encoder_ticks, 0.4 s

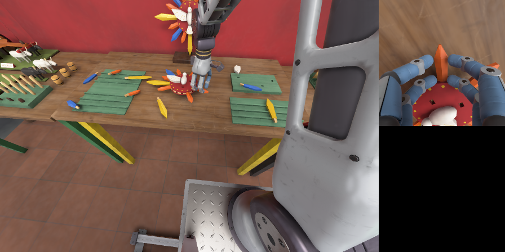R joints -21 28 104 -1 48 -134, 808 191 901, 0 -2 -100, -91 41 -1, 21, tips 19 -20 145, 18 17 145, -18 16 144, -18 -17 145. Torso joints 339. Base. Camera 306 197 1299, 56 6 -83, 10 -100 0
1807,2366,3234,2033,2596,529,21,19,-20,145,18,17,145,-18,16,144,-18,-17,145,339,0,0,2048

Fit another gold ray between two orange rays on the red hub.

1804,2357,3230,2035,2608,531,45,19,-31,147,18,30,146,-18,31,147,-18,-31,146,339,0,0,2048
